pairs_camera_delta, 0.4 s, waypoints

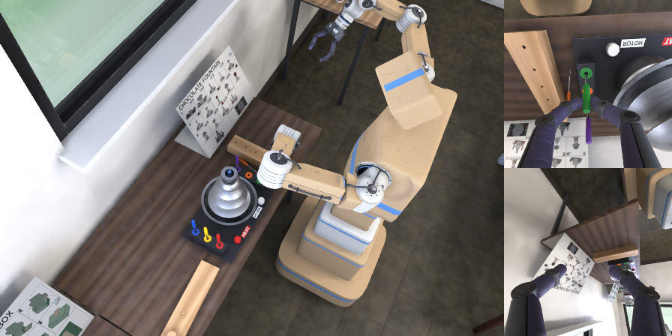R 282 -501 1857, -58 66 47, 52 75 -40, 65, tips 0 -41 146, 0 41 147. L 37 9 1730, -33 34 88, -49 74 -47, 8, tips 0 11 146, 0 -14 147. Base. Camera 1647, 5 -50 -87

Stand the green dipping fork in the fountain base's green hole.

R: position x=+0 y=-1 z=+0 rotation rx=-0.2 ry=+0.2 rz=+0.1 grip=+1 thumb thumb_x=+0 thumb_y=+0 thumb_z=+0 index index_x=+0 index_y=+0 index_z=+0 | L: position x=+0 y=+1 z=+1 rotation rx=-0.1 ry=+0.1 rz=+0.0 grip=+7 thumb thumb_x=+0 thumb_y=+3 thumb_z=+0 index index_x=+0 index_y=-5 index_z=+0 | base forward=+0 left=+0 turn_left=+0.0
